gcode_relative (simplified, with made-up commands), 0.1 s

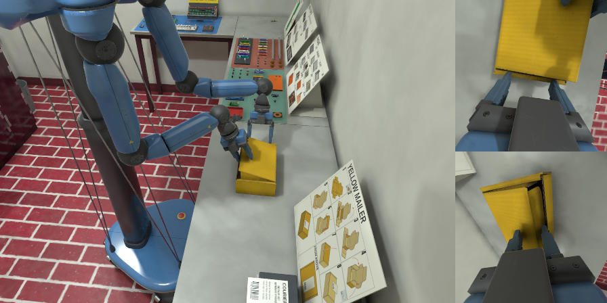R 436 -12 908, 42 6 -91, -91 2 -42, 41. L 490 134 882, -1 -43 -90, -100 2 0, 80. Base. Camera 478 -954 1773, -9 74 -66, 99 11 0

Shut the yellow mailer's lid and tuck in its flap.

T1 G91 G1 X-3.5 Y0.4 Z-1.1 A0.2 B0.9 C0.2 S66.1
T2 G91 G1 X0.0 Y0.0 Z0.0 A0.0 B0.0 C0.0 S80.1
